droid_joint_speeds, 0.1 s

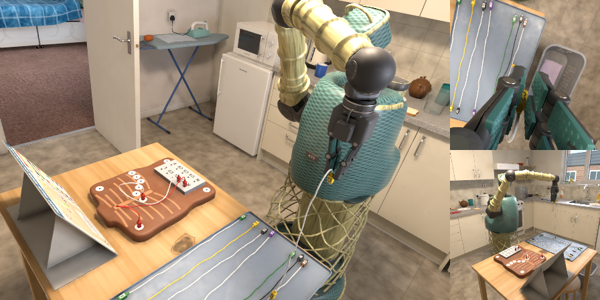R joints 146 -7 60 76 -23 -84 54, 609 278 466, -6 0 -100, -11 99 0, 11. Torso joints 513. Base. Camera 1241 535 846, -61 -60 -51, -75 65 12

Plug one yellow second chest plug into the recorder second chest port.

[0.02, -0.01, 0.01, -0.02, -0.05, 0.01, 0.01, 1.00, -0.001, 0.000, 0.000, 0.00]
